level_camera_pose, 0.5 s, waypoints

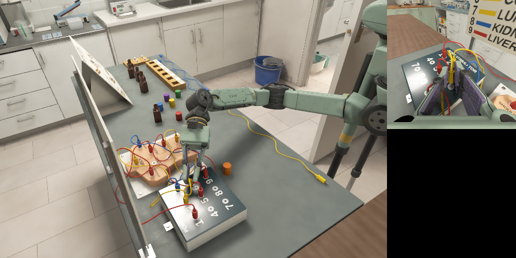R -42 522 471, -14 43 -89, -99 -2 14, 13. Base. Camera 611, -4 60 80, 100 7 0
R489630368486543411401498514013 B500500500

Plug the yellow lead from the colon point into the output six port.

R490630371486543411401498514011
